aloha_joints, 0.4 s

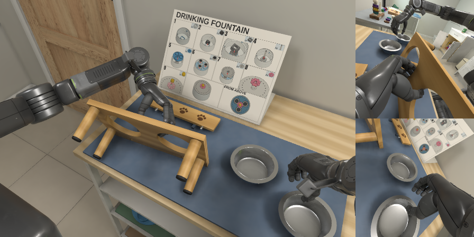R joints 92 76 -92 90 109 -53 -33, 501 -409 88, 0 0 -100, 77 64 -1, 40, tips 15 19 124, 21 75 125, 4 75 125, -12 75 122, -27 77 109. L joints 71 13 -56 54 119 -98 -20, 454 -1 123, -81 -16 -57, -17 98 -4, 49, tips 15 -14 124, 21 -78 125, 4 -78 125, -12 -75 121, -28 -89 109. Torso joints 239. Base. Camera 64 -334 681, 59 37 -71, 51 -86 -2
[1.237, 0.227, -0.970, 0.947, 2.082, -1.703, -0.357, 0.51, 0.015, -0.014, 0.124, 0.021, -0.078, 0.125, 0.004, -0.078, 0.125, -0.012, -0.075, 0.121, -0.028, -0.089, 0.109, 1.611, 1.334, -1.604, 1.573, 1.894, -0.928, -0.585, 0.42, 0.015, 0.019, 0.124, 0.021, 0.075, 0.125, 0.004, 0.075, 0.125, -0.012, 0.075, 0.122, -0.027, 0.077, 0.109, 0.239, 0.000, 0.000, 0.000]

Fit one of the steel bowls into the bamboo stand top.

[1.298, 0.229, -0.959, 0.970, 2.063, -1.706, -0.349, 0.35, 0.018, -0.049, 0.115, 0.020, -0.057, 0.121, 0.004, -0.067, 0.123, -0.012, -0.071, 0.121, -0.028, -0.086, 0.110, 1.601, 1.327, -1.686, 1.571, 1.912, -0.839, -0.616, 0.35, 0.015, 0.024, 0.124, 0.021, 0.070, 0.125, 0.004, 0.070, 0.125, -0.012, 0.070, 0.122, -0.027, 0.072, 0.109, 0.239, 0.000, 0.000, 0.000]
